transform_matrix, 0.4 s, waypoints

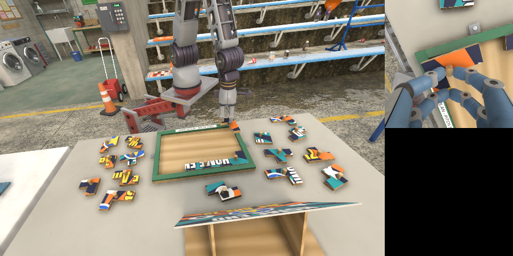R 617 -183 896, -1 1 -100, 41 -91 -1, 8, tips 19 -11 146, 18 13 146, -18 6 144, -18 -6 144. Base. Camera 872 -768 1335, -48 63 -61, 83 55 -8
matrix: 0.914 0.405 -0.006 0.617 0.405 -0.914 0.008 -0.183 -0.003 -0.010 -1.000 0.896; gripper: 0.008; thumb: 0.019 -0.011 0.146; index: 0.018 0.013 0.146; middle: -0.018 0.006 0.144; ring: -0.018 -0.006 0.144
base: 0.000 0.000 0.000

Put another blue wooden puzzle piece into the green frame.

matrix: 0.936 0.352 -0.010 0.612 0.352 -0.936 0.002 -0.190 -0.009 -0.005 -1.000 0.871; gripper: 0.000; thumb: 0.019 0.000 0.141; index: 0.018 -0.002 0.139; middle: -0.018 -0.003 0.140; ring: -0.018 0.003 0.140
